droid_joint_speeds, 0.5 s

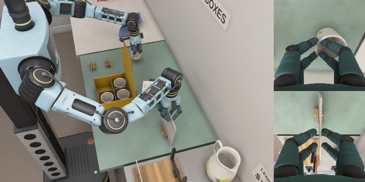R joints 54 28 -54 71 46 -100 30, 558 -245 154, -1 -19 -98, 100 1 -1, 8, tips 18 -13 131, 19 11 131, -19 13 131, -19 -12 131. L joints 47 43 -58 76 60 -77 -64, 542 290 92, 9 -3 -100, 0 100 -3, 2, tips 18 8 131, 19 -10 131, -19 -10 130, -19 7 130. Torso joints 833. Base. Camera 256 -814 1107, 16 61 -78, 97 -25 0

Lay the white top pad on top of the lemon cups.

[0.00, 0.00, 0.00, 0.00, 0.00, 0.00, 0.00, 1.00, 0.000, 0.015, -0.002, 0.000, -0.019, -0.006, 0.000, -0.018, -0.004, 0.000, 0.018, -0.004, 0.00, 0.00, 0.00, 0.00, 0.00, 0.00, 0.00, 1.00, 0.000, 0.000, 0.000, 0.000, 0.000, 0.000, 0.000, 0.000, 0.000, 0.000, 0.000, 0.000, 0.000, 0.000, 0.000, 0.000]
